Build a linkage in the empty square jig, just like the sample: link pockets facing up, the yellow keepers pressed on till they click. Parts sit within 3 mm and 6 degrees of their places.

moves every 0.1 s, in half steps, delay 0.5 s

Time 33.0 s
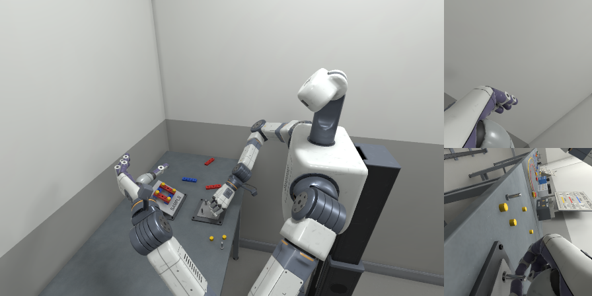C529 R490689444438579502478486403000t518535606i519554608m507543569r490541561l478540555e554632541 L445590391518487597598514483096t515512623i521394624m504394625r487393622l472396602e512659312

R500480500t500492501i499510499m500500501r500500501l500500501
R501462496t500495501i499508500m500500502r500500502l500499502
R506454473502496498500t500499499l501499503
R511456445501492496500m500500504r500500502
R515472420499490494500r500500502
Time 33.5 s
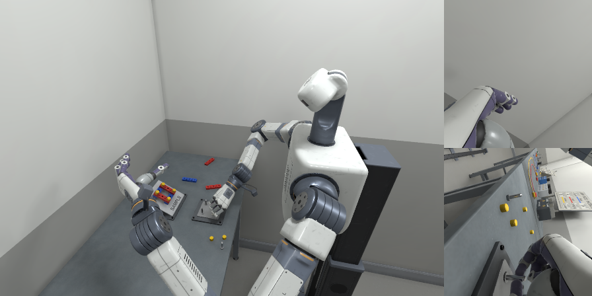C529 R490689444439579502478486403001t518534606i519556608m507544569r490541561l478540555e554632541 L445590391518487597598514483096t515512623i521394624m504394625r487393622l472396602e512659312

R515490410499490494500r500500502l500500502
R517498406499488494500r500500502
R517502408499488494500t499500500
R517508410499490496500e437530429
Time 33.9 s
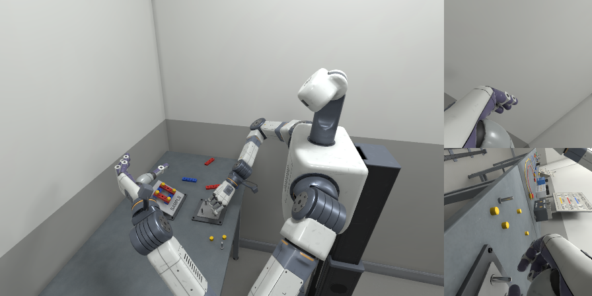C529 R492680438440580501481486403010t518529607i518564608m507543571r490541563l479539558e548629539 L446589392518487597598514483096t515512623i521394624m504394625r487393622l472396602e512659313

R518516416499492496500
R514526437499492496500
R508530460499494496500
R503520483500496498500
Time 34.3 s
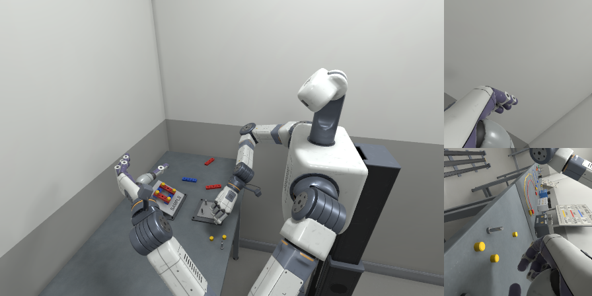C529 R495679419444582495489487402009t518529606i518564608m507543574r490541566l478539560e533636526 L445590391518487597598514483096t515512623i521394624m504394625r487393622l472396602e512659313

R501506496
hold
hold
R502514498
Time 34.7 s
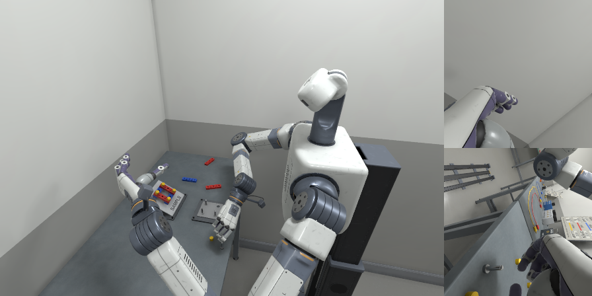C529 R498684404446584492494487401009t517530606i518564608m507543574r490541566l478539560e525642515 L445590391518487597598514483096t515512623i521394624m504394625r487393622l472396602e512659313

R501528496498500500500
R502532498
R500526500
R502516500
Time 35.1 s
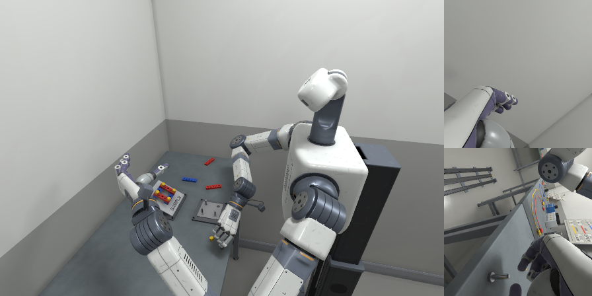C529 R498685404447584492494487401009t517530606i518564608m507543574r490541566l478539560e525642514 L445590391518487597598514483096t515512623i521394624m504394625r487393622l472396602e512659313

hold
hold
hold
Rt500505500i500495500
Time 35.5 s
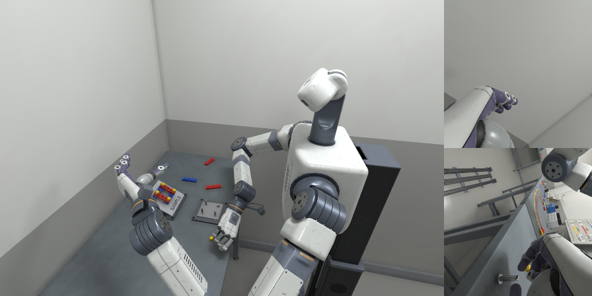C529 R498691403447584491494486401009t517530606i518564608m507543574r490541566l478539560e528646514 L445590391518487597598514483096t515512623i521394624m504394625r487393622l472396602e512659313

hold
Ri500495500
Ri500495500
Rt500501500
Rt500498500i500499499
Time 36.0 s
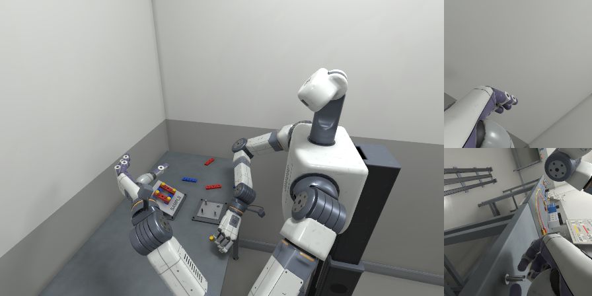C529 R498692403446584491494486401009t517530606i518564608m507543574r490541566l478539560e528647513 L445590391518487597598514483096t515512623i521394624m504394625r487393622l472396602e512659313

Rt501501499i501497498m499500499r500500499l501500499
Rt500503500i500499500m499500501r500499500
Rt500501500i500499500
Rt500502499i500497499m500500498r500500498l500500498
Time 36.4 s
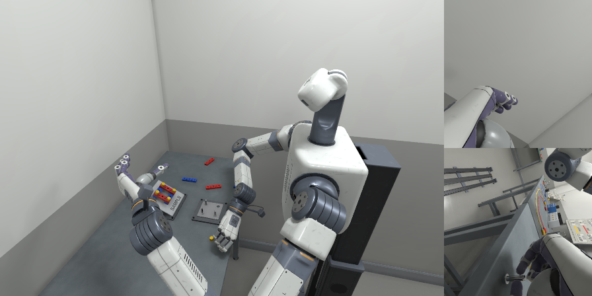C529 R498692403446584491494486401001t517535606i518557608m507543574r490541566l478539560e528647514 L445590391518487597598514483096t515512623i521394624m504394625r487393622l472396602e512659313

R500488500t501503498i501496498r500500497l500500497
R498464500t501504498i501495498m500500497r500500497
R496444515500506500500m500500497r500500497l501501497
R497438541500512500500m500500497r500500497e499460533
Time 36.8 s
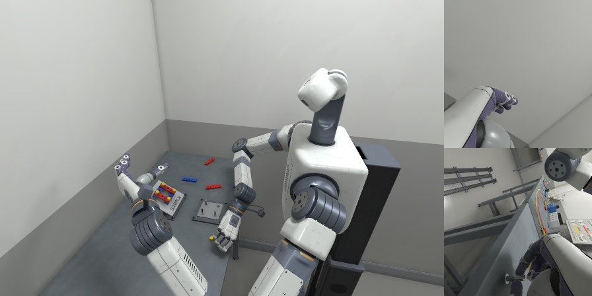C529 R498692403446584491494486401000t517536606i519556608m506543574r490540566l479539559e528647514 L445590391518487597598514483096t515512623i521394624m504394625r487393622l472396602e512659313

R494450572500514500500m500500497l501501498
R493476592500516500500m500500497r500501497l500500498
R491494605500516500500t500503499m500500497l500500498
R490500607500516500500m500500497l500501498
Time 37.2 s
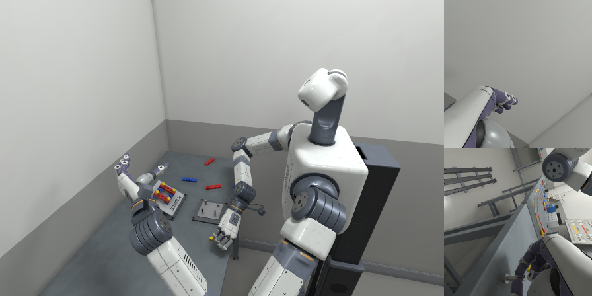C529 R498685404446584492493486401000t518536606i519554607m506543570r490540562l479539556e526643515 L445590391518487597598514484096t515512623i521394624m504394625r487393622l472396602e512659313

R489500605502516500500i500497499m500501498r500501499l500501499
R491502605502516500500t500502499r500502499l500501500
R491512603500516500500m500501501r500501500l500500501
R492528595500516500500i500498499m500500502r500500501e579472537
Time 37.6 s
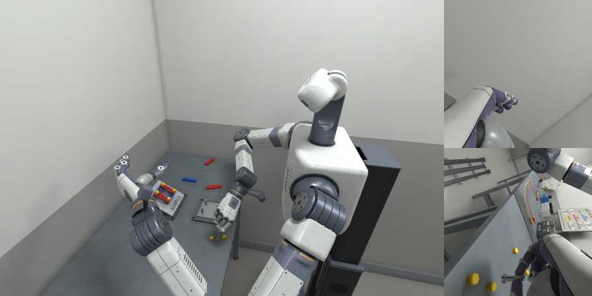C529 R497678423446584498481486403000t518536606i519554607m506543566r490541559l479540553e537635530 L445590391518487597598514483096t515512623i521394624m504394625r487393622l472396602e512659312

R493538578500514500500t500502499m500500503r500499502l500499502e561482524
R497540553500512500500t500501499
R497532529t500501500m500500502r500500502l501499502
R498516511502504500500m500500502
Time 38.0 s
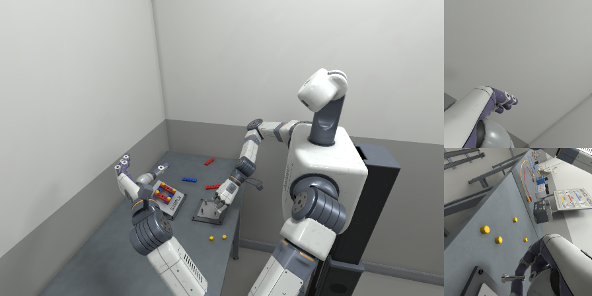C529 R495679446446584505470486406000t518536606i519554608m506544565r490542558l478541552e556627543 L445590391518487597598514484096t515512623i521394624m504394625r487393622l472396602e512659312

hold
R500498498500500500500t500503499
hold
R500500500t500502499r500500501
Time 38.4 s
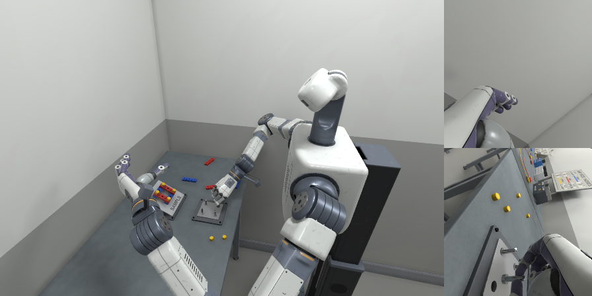C529 R494686458446584509462486408000t518535606i519554608m506544567r490541560l478540554e566626546 L445590391518487597598514483096t515512623i521394624m504394625r487393622l472396602e512659312

R502502500l500500501
R502504500m500500501
hold
R500504500
